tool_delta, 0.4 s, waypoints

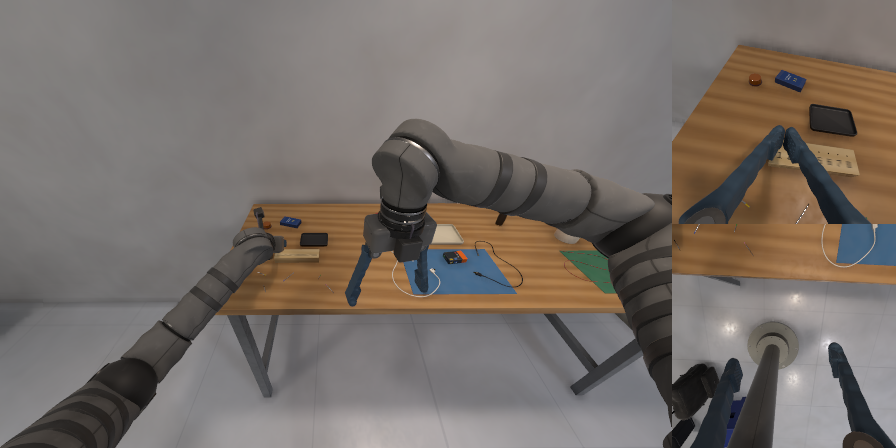R 95 370 298, 0 100 0, 98 0 22, 124. L -205 556 653, -1 60 80, 100 0 0, 0. Camera 642, 0 59 81, 100 0 0

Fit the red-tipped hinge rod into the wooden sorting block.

L483500514500500500501
